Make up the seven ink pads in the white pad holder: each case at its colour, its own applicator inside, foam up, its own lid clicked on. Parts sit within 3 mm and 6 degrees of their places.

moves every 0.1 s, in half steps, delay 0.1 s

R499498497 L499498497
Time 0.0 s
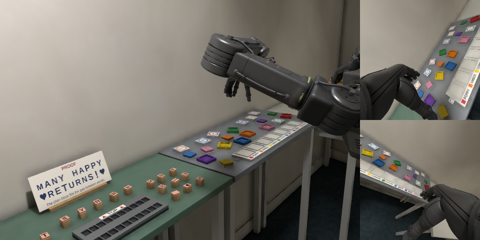C518 R664584587500600500456500590081t513490603i518589604m503590605r489590602l476588586e738527527 L555581555500600500544500410081t513510603i518411604m503410605r489410602l476412586e527533467

hold
Li501500500r500509501l500502501
Lm501500500r500536496l502520506
Li502500500m502500500r502554473l505545497
Lr502546457l506553474
Lr502523461l504535460
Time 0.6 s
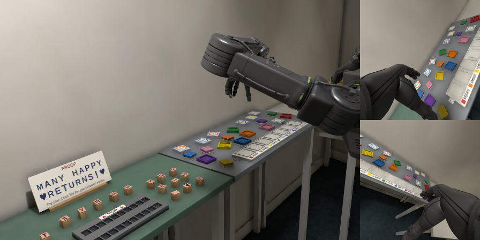C518 R664584587500600500456500590081t513490603i518589604m503590605r489590602l476588586e738527527 L555581555500600500544500410081t513510603i519411604m505410605r490455590l479444590e527533467

hold
Lr500500493l500499486
Lr500500496l500499496
Lr500499496l500500498
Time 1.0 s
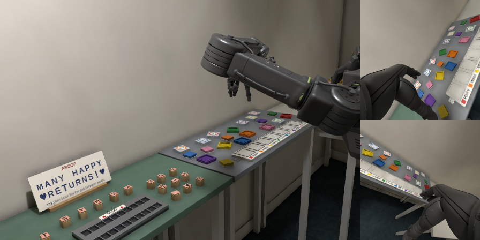C518 R664584587500600500456500590081t513490603i518589604m503590605r489590602l476588586e738527527 L555581555500600500544500410081t513511603i520411604m505410605r491467559l482467552e527533467

Ri501500500r500491501l500498501
Rm501500500r500464495l502480506
Ri502500500m502500500r502446473l505455497
Rr502455456l506448474
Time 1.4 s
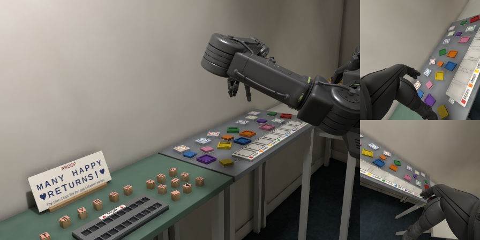C518 R664584587500600500456500590081t513490603i519589604m504590605r489568602l477577590e738527527 L555581555500600500544500410081t513511603i520411604m505410605r491466555l482467550e527533467

Rl504465460
hold
Rl500499486
Rr500500498l501500498
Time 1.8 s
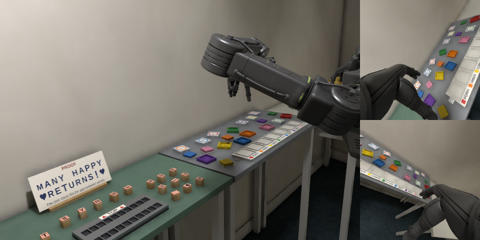C518 R664584587500600500456500590081t513489603i520589604m505590605r491533560l482533553e738527527 L555581555500600500544500410081t513511603i520411604m505410605r491466555l482467550e527533467

Rr500500498l500500498 B501498501
Rl501500498 B505492505
Rr500500498 L501500498 B511483511
Rr500500498l500500499 B516474517
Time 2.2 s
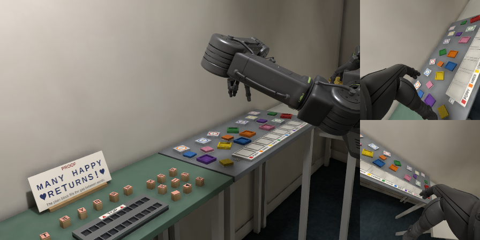C518 R664584589500600500455500589081t513489603i520589604m505590605r491533558l482532551e739527532 L554581555500600500545500411081t513511603i520411604m505410605r491466555l482467550e529533469

B521467521
B526460526
B531454530
B534449533
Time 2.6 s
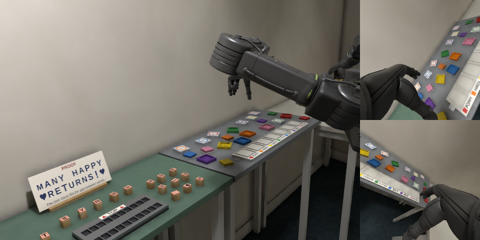C518 R663584608500600500448500585081t513489603i520589604m505590605r491533556l482532550e742527555 L557581566500600500552500415081t513511603i520411604m505410605r491466555l482467550e537533477

B536445535
B538442537
B539441539
B539441539
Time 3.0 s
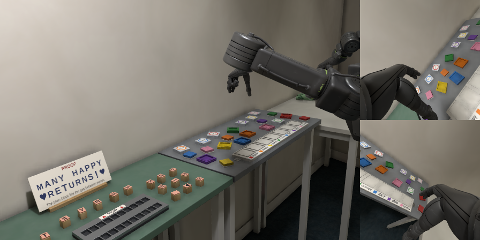C518 R660584631500600500440500580081t513489603i520589604m505590605r491533556l482532550e744527589 L558581579500600500560500420081t513511603i520411604m505410605r491466555l482467550e548533490

B538442538
B537444536
B535448534
B532452531
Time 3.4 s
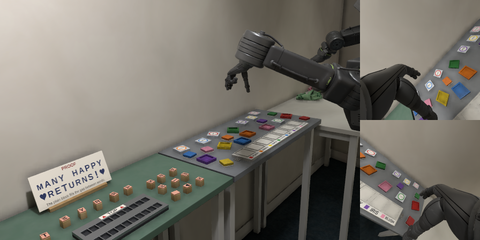C518 R654585657500600500432500573081t513489603i520589604m505590605r491533556l482532550e741527624 L558581594500600500568500427081t513511603i520411604m505410605r491466555l482467550e558533504

B527457527
B523464523
B518472519
B513480513
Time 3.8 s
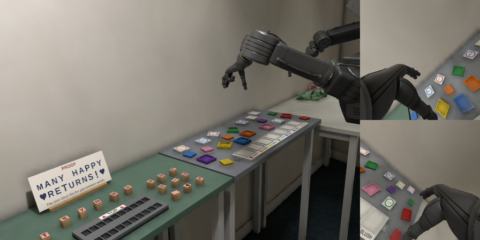C518 R648585674500600500426500568081t513489603i520589604m505590605r491533556l482532550e738527646 L557581605500600500574500432081t513511603i520411604m505410605r491466555l482467550e563533513

B507488507
hold
hold
hold
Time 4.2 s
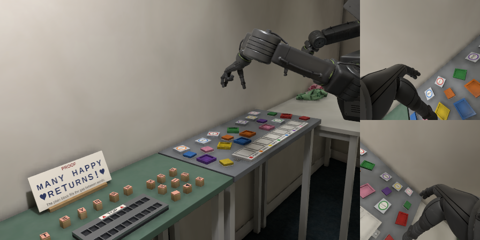C518 R646585678500600500425500566081t513489603i520589604m505590605r491533556l482532550e738527650 L557581607500600500575500434081t513511603i520411604m505410605r491466555l482467550e564533515

hold
hold
hold
hold
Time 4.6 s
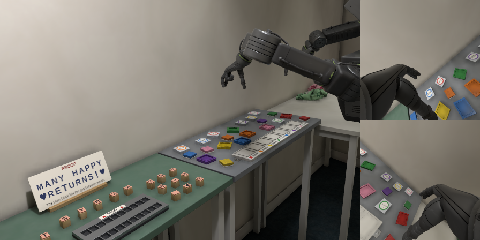C518 R646585678500600500425500566081t513489603i520589604m505590605r491533556l482532550e737527650 L557581607500600500575500434081t513511603i520411604m505410605r491466555l482467550e564533516

hold
hold
hold
hold
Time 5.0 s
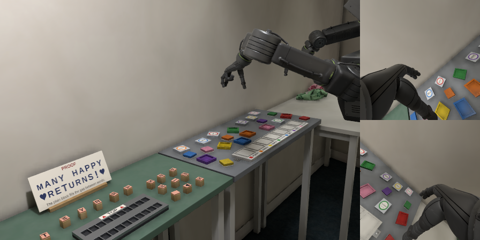C518 R646584678500600500425500566081t513489603i520589604m505590605r491533556l482532550e738527650 L557581607500600500575500434081t513511603i520411604m505410605r491466555l482467550e564533515

hold
R506500502
R518502509497502501500
R532506521496504502500e525520498
R549512532492504505500e537532495
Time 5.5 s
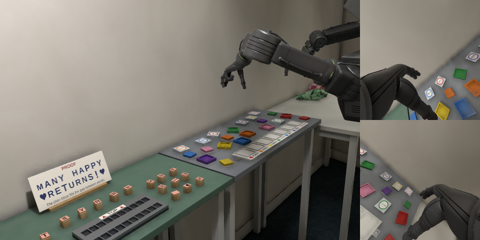C518 R648585679500600499426501567081t513489603i520589604m505590605r491533556l482532550e739528650 L557581607500600500575500434081t513511603i520411604m505410605r491466555l482467550e564533515

R560520539488504507500e548544493
R566532541485502509500e554560494
R564548537481496511500e553580499
R556566527477490514500e550600504
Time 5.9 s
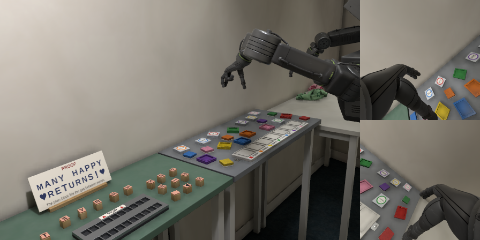C518 R657589686495600491426502568081t513489603i520589604m505590605r491533556l482532550e748537649 L557581607500600500575500434081t513511603i520411604m505410605r491466555l482467550e564533515

R538584515475482517500e539614509
R509598497472472520500e519628519
R476606478473462523500e498632529
R438608455476450525500e470638538
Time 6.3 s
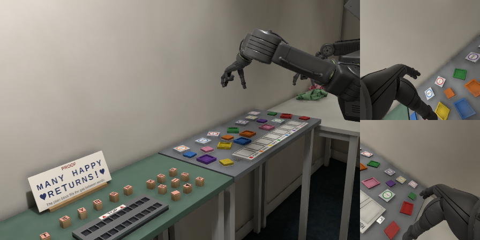C518 R661603687487596476418503558081t513489603i520589604m505590605r491533556l482532550e753555651 L557581607500600500575500434081t513511603i520411604m505410605r491466555l482467550e564533516

R406602436483438527500e441628547
R377590418490428527500e410612554
R358574403498420525500e386588557
R350556393506416523500e366558559
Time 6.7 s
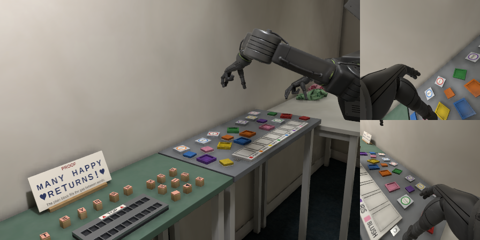C518 R645618676485591463404494526081t513489603i520589604m505590605r491533556l482532550e742574658 L557581607500600500575500434081t513511603i520411604m505410605r491466555l482467550e564533516

R352540390516414520500e357528555
R365528395522416517500e351500549
R381518408530418512500e354468541
R400510426537424510500e363450530
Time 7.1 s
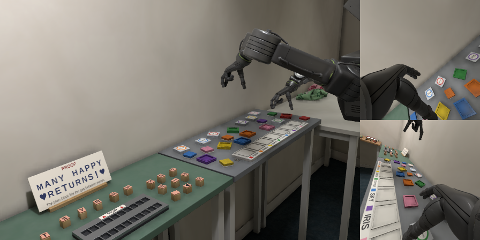C518 R623624660493594465403485480081t513489603i520589604m505590605r491533556l482532550e720576666 L557581607500600500575500434081t513511603i520411604m505410605r491466555l482467550e564533515

R422504444541432507500e374432521
R440500463540440505500e388428511
R455498481539448502500e405426503 Le499498504
R467494495536458500500e421432496
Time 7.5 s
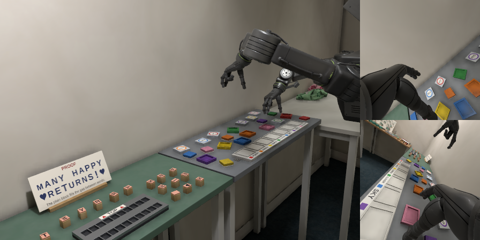C518 R611625653499599487419491442081t513489603i520589604m505590605r491533556l482532550e702566668 L557581607500600500575500434081t513511603i520411604m505410605r491466555l482467550e564532515

R478492505532466499500e439444494
R486492507524476499500e457456493
Re470470495
R498496503509492501500
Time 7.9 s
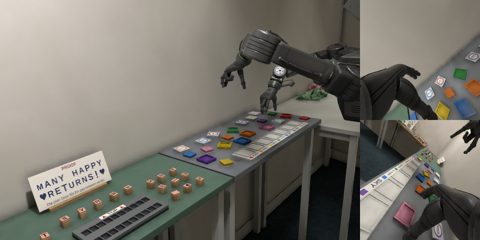C518 R609624654500600498427499432081t513489603i520589604m505590605r491533556l482532550e694558668 L557581607500600500575500434081t513511603i520411604m505410605r491466555l482467550e565532515

hold
hold
R501498498500500500500
hold
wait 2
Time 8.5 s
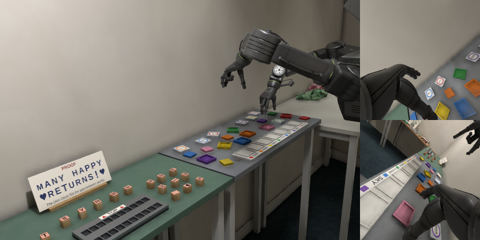C518 R609624655500600500428500431081t513489603i520589604m505590605r491533556l482532550e694557667 L557581607500600500575500434081t513511603i520411604m505410605r491466555l482467550e565532515

hold
R502498497
R503496495
hold
hold
R501498498
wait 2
L501500498i500501500
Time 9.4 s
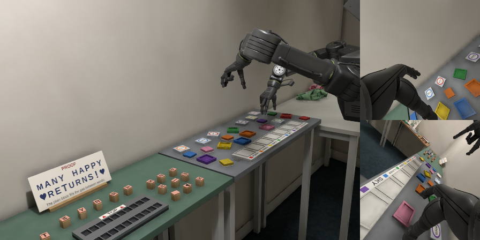C518 R609624655500600500428500431081t513489603i520589604m505590605r491533556l482532550e694557667 L557581607500600500575500434081t513511603i520411604m505410605r491466555l482467550e565532515

L499512494500494500500t500495501i500508501m500505500
L495526492500488500500
L490550486500482500500t500496501i500507501m500505500
L485570483502478501500t500494500i500503500m500505500
L480594480502476501500m500505500
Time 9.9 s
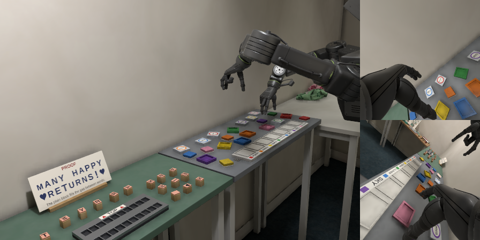C518 R609624655500600500428500431081t513489603i520589604m505590605r491533556l482532550e694557667 L556586606500600500579500438076t513506604i520419605m505416605r491466555l482467550e564535516

L478614476500474500500t500495501i500502500m500502500l501500499e483546511
L476630475500474500500t500499500i501500500m500502500l501500500e483552515
L476638475500474500500e484558521
L479644477500474500500i500499500e484566525
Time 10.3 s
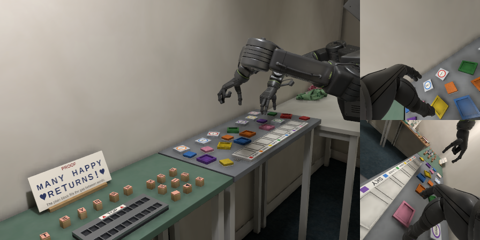C518 R609624655500600500428500431081t513489603i520589604m505590605r491533556l482532550e694557667 L552603603500600500587500450068t513501605i520421605m505419605r491466555l482467550e561542517

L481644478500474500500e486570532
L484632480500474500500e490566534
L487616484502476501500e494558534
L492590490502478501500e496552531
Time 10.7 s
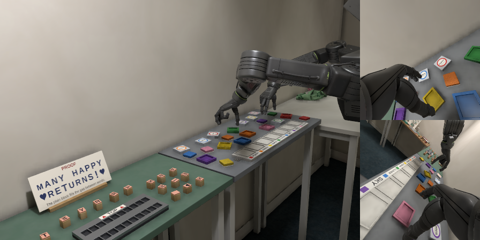C518 R609624655500600500428500431081t513489603i520589604m505590605r491533556l482532550e694557667 L549625600501600500593499463068t513501604i520420605m505420605r491466555l482467550e559552522

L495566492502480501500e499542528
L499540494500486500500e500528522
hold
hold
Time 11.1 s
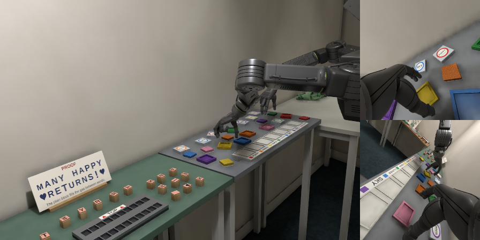C518 R609624655500600500428500431081t513489603i520589604m505590605r491533556l482532550e694557667 L548636599500600500596500472069t513501604i520420605m505420605r491466555l482467550e559557525

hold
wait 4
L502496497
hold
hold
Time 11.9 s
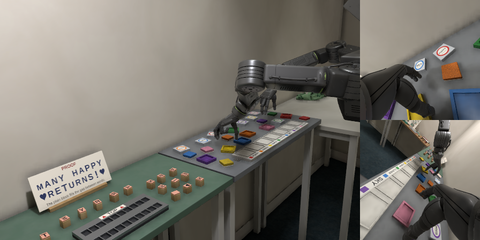C518 R609624655500600500428500431081t513489603i520589604m505590605r491533556l482532550e694557667 L548636598501600500596500473069t513501604i520420605m505420605r491466555l482467550e559557525

hold
hold
L501498484
L501498469
L501500448
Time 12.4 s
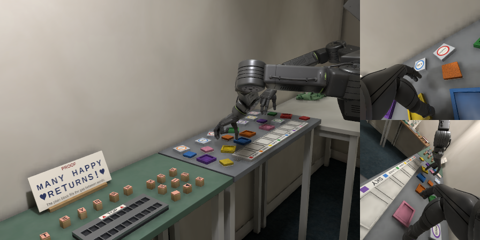C518 R609624655500600500428500431081t513489603i520589604m505590605r491533556l482532550e694557667 L548636597501600500596499473069t513501604i520420605m505420605r491466555l482467550e559557523

L499500435
L499500432
L499498442
L501498462
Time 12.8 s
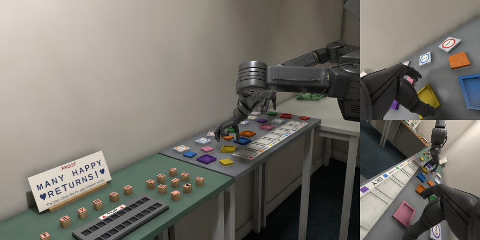C518 R609624655500600500428500431081t513489603i520589604m505590605r491533556l482532550e694557667 L548636587500600500596500473069t513501604i520420605m505420605r491466555l482467550e558557514

L501498479
hold
hold
hold
R489502495500512500500t500503501i500495501m500497500 L501508498499502502500e501498510
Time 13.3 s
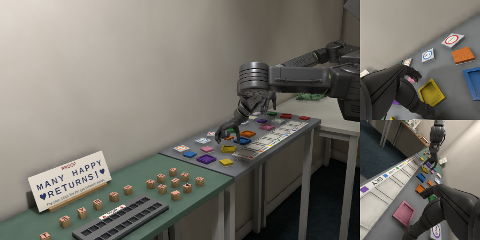C518 R609624655500600500428500431081t513489603i520589604m505590605r491533556l482532550e694557667 L548636585501600500596500473069t513501604i520420605m505420605r491466555l482467550e558557511

R473504494500524500500t500505501i500492501m500495500 L501518498
R450508489500538500500m500495500 L500530500
R429512487502546501500t500505501i500495500m500495500 L500536500t500497500i500502500m500503500
R413516484502550501500t500505500m500495500e419474478 L501534498t500495500i500505500m500505500
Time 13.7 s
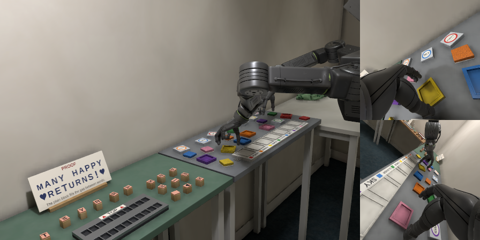C518 R604625654500600500419500441076t513494604i520581605m505585605r491533556l482532550e689556667 L547639585500600500596500472068t513501604i520420605m505420605r491466555l482467550e558558513

R399518482502552501500t500502500i500499500m500499500e404470468 L501528498t500495500m500505500
R393520481502552501500t500507501i500497500m500498500r500501499l500501499e394480462 Lt500495500i500505500m500505500
R391522481502554501500t500501500i501500500m500498500l500501500e391492455 Lt500495500i500505500m500505500
R391524481502554501500t500506501i500497500m500496500e394502450 L503502499t500495500i500505500m500505500
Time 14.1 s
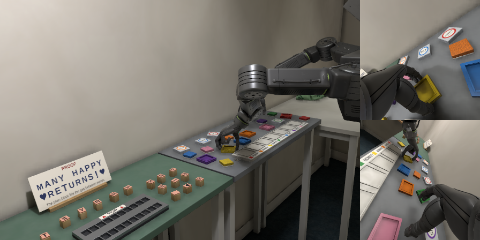C518 R589628651501600500406501465068t513499605i520578605m505582605r491534556l482533550e674552661 L547643585500600500596500472057t513496604i520426605m505426605r491466555l482467550e558560514

R393526481501554503500t500499499i500502500m500498500e391510443 Lt500499500i501500500m500501500
R396528480501554503500e396520440 Lt500493500i500502500m500503500l500500499
R403530480501554503500i500502500l501499500e403526437 L503498499t500485499i499506500m500506499r500500497l500500498
R420526484501550503500e420528443 L503486499t501480499i499509500m500509499
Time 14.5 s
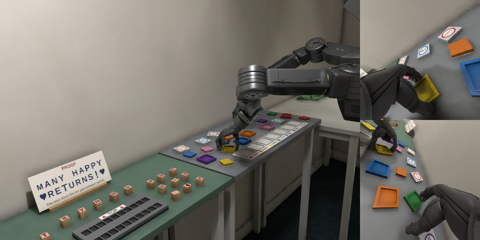C518 R570633648501600500400501497067t513500604i520580605m505579605r491534555l482533550e659554653 L547643585500600500596500472054t513494604i520427605m505427605r491466555l482467550e558560514

R439522487501544503500e439522451 L507472500l501500498
R464514493501530503500e461518468 L526460507500506500500t501481498i499511499m500511498r500500498l501500498
Re479510481 L552456515500514500500r500500498
L582466527500522500500r500500498l500500498
